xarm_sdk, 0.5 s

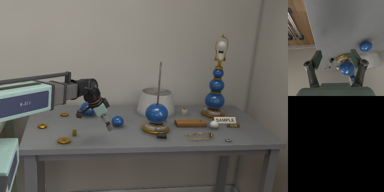R 541 -473 810, 25 -45 -86, 96 20 18, 80. Base. Camera -982 -290 1412, 93 -21 -29, -20 -98 7
arm.set_servo_cartesian([540.9, -472.7, 809.7, 168.3, 28.8, 96.1])
arm.set_gripper_position(706)
base.move(0.0, 0.0, 0.0)

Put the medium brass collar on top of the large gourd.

arm.set_servo_cartesian([512.6, -370.3, 789.0, 156.7, -19.9, 67.1])
